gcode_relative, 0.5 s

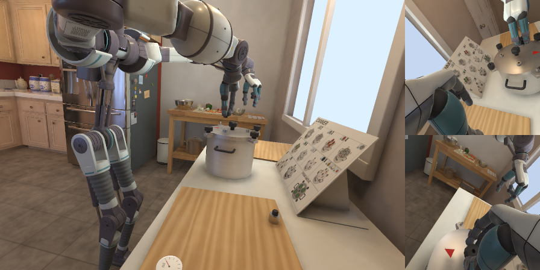R 583 -56 1123, -2 -1 -100, 13 99 -1, 22, tips 22 35 153, 34 76 154, 8 79 154. L 691 253 1150, -1 0 -100, -62 78 0, 37, tips 21 -19 154, 21 -97 155, 9 -55 93. Base. Camera 646 -895 1213, -18 96 -24, 98 20 8

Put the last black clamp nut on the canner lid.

T1 G91 G1 X-23.6 Y89.6 Z-12.2 A0.5 B0.2 C7.1 S7.4
T1 M100 (middle) 0.0 1.0 -0.2
T2 G91 G1 X0.0 Y0.0 Z0.0 A0.0 B0.0 C0.0 S36.3
